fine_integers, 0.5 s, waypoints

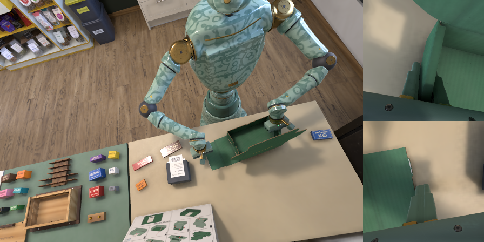R 461 -314 27, 26 0 -97, 2 -100 1, 0. L 489 105 22, 46 1 -89, 2 -100 0, 13. Base. Camera 687 -324 1061, -43 -3 -90, 31 93 -19
46082,-31379,2719,31089,399,4057,0,48884,10539,2172,-30511,-244,-7351,1306,0,0,0

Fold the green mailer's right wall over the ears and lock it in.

46278,-31242,1320,31083,435,4049,0,49039,10575,1116,-30338,-309,-7704,1306,0,-4,-2
